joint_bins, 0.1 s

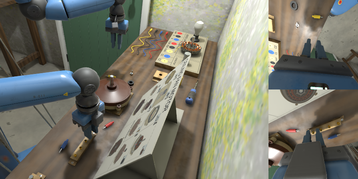R joints -20 -10 94 0 -85 62, 348 -115 841, -1 0 -100, -67 -74 0, 20. L joints 14 6 96 0 -102 56, 459 312 943, 0 0 -100, -94 33 0, 20. Torso joints 832. Base. Camera 402 -531 1395, 15 74 -65, 99 -13 8

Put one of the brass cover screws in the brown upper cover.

128 128 125 128 130 128 53 128 128 128 128 128 128 53 128 128 128 128
